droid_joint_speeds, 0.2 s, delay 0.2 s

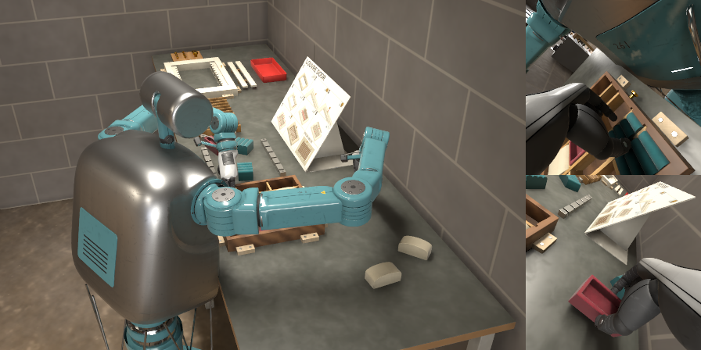R joints 109 48 -89 79 102 -59 -19, 647 -246 77, 1 -2 -100, 68 73 0, 25, tips 15 18 124, 15 73 125, 7 43 69. L joints 105 31 -86 124 112 -60 -33, 329 8 59, 0 -1 -100, 52 85 -1, 23, tips 16 -21 124, 15 -73 126, 6 -44 64. Torso joints 175. Base. Camera -568 -1072 978, 60 61 -52, 71 -70 -2

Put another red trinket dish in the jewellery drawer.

[0.17, -0.04, 0.04, 0.44, -0.11, -0.14, 0.45, 0.90, 0.000, 0.000, 0.000, 0.000, 0.000, 0.000, 0.000, 0.000, -0.012, 0.14, 0.12, 0.20, -0.02, 0.20, -0.14, 0.11, 0.73, -0.001, -0.014, 0.001, 0.000, 0.000, 0.000, 0.000, -0.002, 0.007, 0.000, 0.000, 0.000, 0.00]
